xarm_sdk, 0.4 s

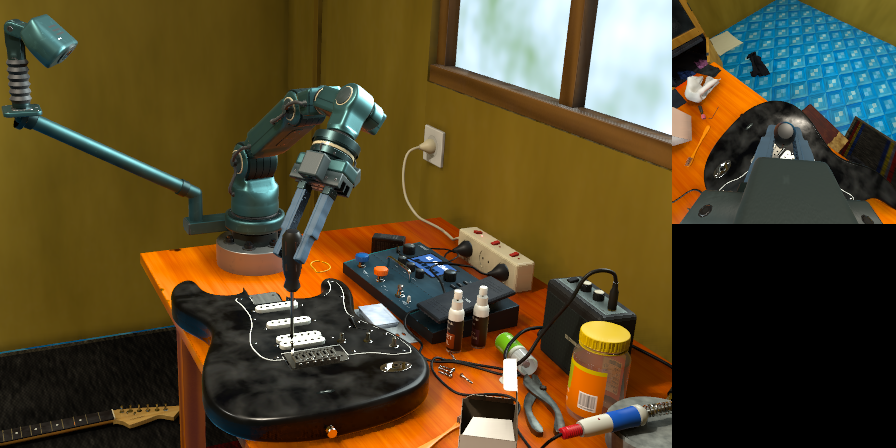R 458 -99 927, 35 -53 -77, -83 -55 0, 23. Camera 1474 -485 1359, -86 38 -34, 40 92 3
arm.set_servo_cartesian([458.4, -98.7, 927.0, 179.9, -39.2, -56.4])
arm.set_gripper_position(246)

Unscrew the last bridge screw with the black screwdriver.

arm.set_servo_cartesian([458.6, -98.6, 921.6, 179.9, -39.2, -56.7])
arm.set_gripper_position(0)
